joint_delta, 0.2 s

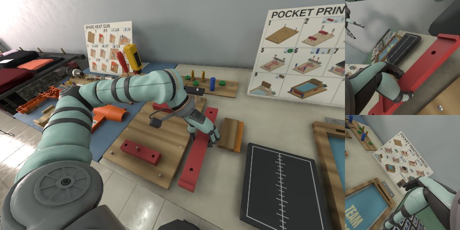R joints 108 91 -62 106 124 -89 51, 540 -272 1085, 0 0 -100, 94 34 0, 81, tips 13 -10 103, 18 89 104, 3 90 105. L joints 63 79 -37 134 119 -72 8, 398 148 896, 0 0 -100, -19 98 0, 34, tips 13 -16 104, 20 -63 105, 6 -63 105. Torso joints 144. Base. Head 36 35. Camera 201 52 1252, 49 49 -72, 57 -81 -16

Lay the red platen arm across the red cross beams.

R500501500501500500501500t500500500i500500500m500500500 L498548534499568497467485t502478494i499510498m499511497
